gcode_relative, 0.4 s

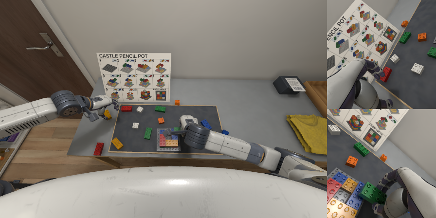R 370 -106 93, 0 0 -100, 100 -4 0, 26, tips 15 24 124, 24 66 125, 7 66 125, -10 41 57, -21 40 52. L 451 261 141, 0 0 -100, -82 57 0, 54, tips 15 -12 125, 24 -81 126, 7 -82 125, -10 -40 66, -21 -39 59. Base. Head -1 58. Camera 119 -1 697, 53 -1 -85, -2 -100 0

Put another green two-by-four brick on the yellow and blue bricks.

T1 G91 G1 X9.5 Y61.9 Z-4.8 A0.0 B0.0 C0.4 S11.2
T2 G91 G1 X0.0 Y0.0 Z0.0 A0.0 B0.0 C0.0 S54.2
